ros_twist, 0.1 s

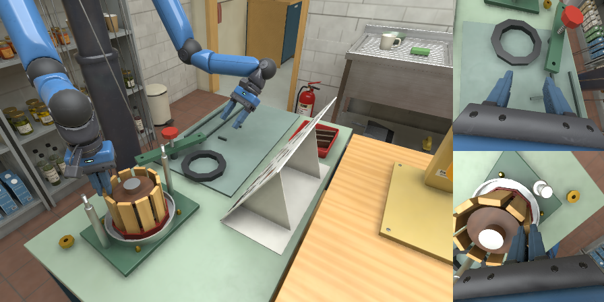R 612 -188 956, -1 1 -100, -30 -96 -1, 9. L 489 284 931, -3 -69 -73, -98 -12 15, 55. Base. Camera 1174 -203 1420, -66 45 -60, 57 82 -1

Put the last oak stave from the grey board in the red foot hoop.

right_twist: {linear: {x: 0.000, y: 0.000, z: -0.015}, angular: {x: 0.00, y: 0.00, z: 0.00}}
right_gripper: {position: 0.020}
left_twist: {linear: {x: 0.000, y: 0.000, z: 0.000}, angular: {x: 0.00, y: 0.00, z: 0.00}}
left_gripper: {position: 0.055}
cmd_vel: {linear: {x: 0.000, y: 0.000}, angular: {z: 0.00}}
